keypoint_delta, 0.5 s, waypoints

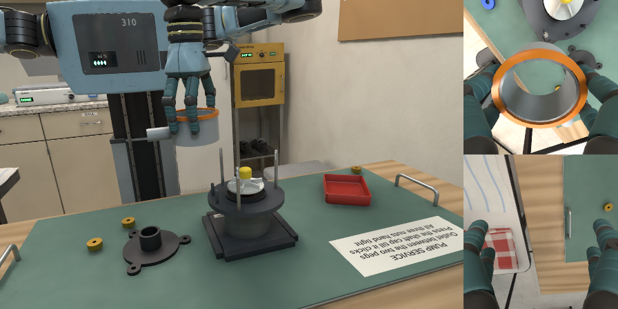R -459 79 423, 0 100 0, 99 0 17, 112, tips 19 -66 131, 19 66 131, -19 66 131, -19 -66 131. L -75 116 534, 1 100 -1, -23 0 -97, 77, tips 19 45 131, 19 -48 131, -19 -48 131, -19 45 131. Base. Camera 322, -1 33 94, 100 4 0

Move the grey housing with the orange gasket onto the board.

R499500500 L449588533502500516495499488t500487500i500521500m500521500r500480500 B500500500
